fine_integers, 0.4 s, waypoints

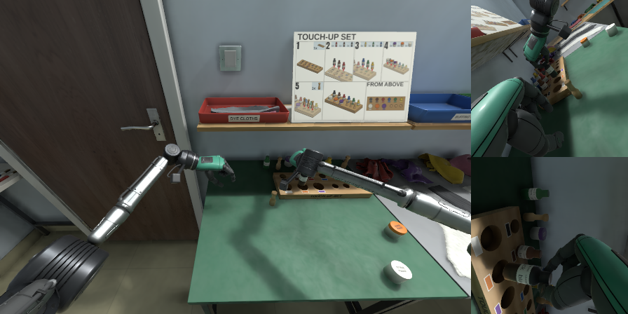R 640 -285 875, 25 -65 -72, 93 36 0, 5, tips 15 32 124, 17 59 125, 7 45 63, -10 43 56, -22 42 51. L 582 35 868, 5 -43 -90, -11 89 -43, 21, tips 15 -22 124, 15 -71 125, 6 -44 75, -10 -40 66, -22 -39 59. Base. Head 0 28. Camera 154 0 1297, 81 0 -59, 0 -100 0
63961,-28484,87518,13856,20196,-5611,514,1534,3199,12376,1660,5901,12497,667,4525,6251,-971,4326,5557,-2186,4156,5125,58195,3476,86752,-1920,30342,-6898,2063,1514,-2202,12437,1547,-7129,12546,647,-4401,7472,-999,-3997,6583,-2171,-3884,5944,0,0,0,17,4898

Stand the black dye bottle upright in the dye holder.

66977,-23820,87355,13934,20296,-5462,0,1714,4936,11795,1842,4364,11872,666,4526,6241,-982,4352,5536,-2134,4127,5212,58199,3475,86793,-1925,30342,-6922,2076,1521,-2267,12438,1538,-7109,12543,643,-4392,7472,-1005,-3994,6593,-2152,-3931,5927,2,-1,0,20,4893
